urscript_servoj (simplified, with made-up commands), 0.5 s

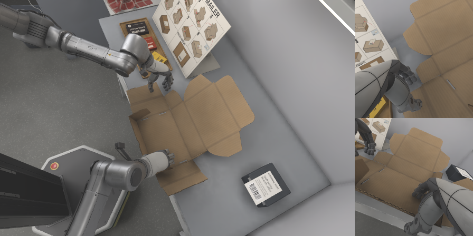R joints -3 28 -47 113 -8 -61 67, 435 -131 823, -2 24 -97, 100 -8 -4, 75, tips 11 6 134, 25 96 135, 6 98 135, -11 95 131. L joints 18 27 -42 98 19 -65 52, 572 141 837, -17 -20 -96, -99 4 17, 49, tips 13 -18 134, 25 -83 135, 6 -83 135, -11 -84 131. Torso joints 888. Base. Camera 361 -311 1622, 26 34 -90, 90 -42 10
right: servoj([-0.0604, 0.4888, -0.8287, 1.9783, -0.1483, -1.0682, 1.1620])
right: rq_move(71)
right: set_thumb([0.011, 0.006, 0.134])
right: set_index([0.025, 0.096, 0.135])
right: set_middle([0.006, 0.098, 0.135])
right: set_ring([-0.011, 0.095, 0.131])
left: servoj([0.3095, 0.4696, -0.7411, 1.7094, 0.3266, -1.1374, 0.9055])
left: rq_move(136)
left: set_thumb([0.013, -0.018, 0.134])
left: set_index([0.025, -0.083, 0.135])
left: set_middle([0.006, -0.083, 0.135])
left: set_ring([-0.011, -0.084, 0.131])
set_torso([0.888])
set_base([0.000, 0.000, 0.0000])

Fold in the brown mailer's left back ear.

right: servoj([-0.0473, 0.4928, -0.8296, 1.9549, -0.0765, -1.0762, 1.1558])
right: rq_move(73)
right: set_middle([0.004, 0.095, 0.138])
right: set_ring([-0.014, 0.101, 0.133])
left: servoj([0.2921, 0.4216, -0.7685, 1.7851, 0.2420, -1.1882, 0.9785])
left: rq_move(134)
set_torso([0.886])
set_base([0.000, 0.000, -0.0002])
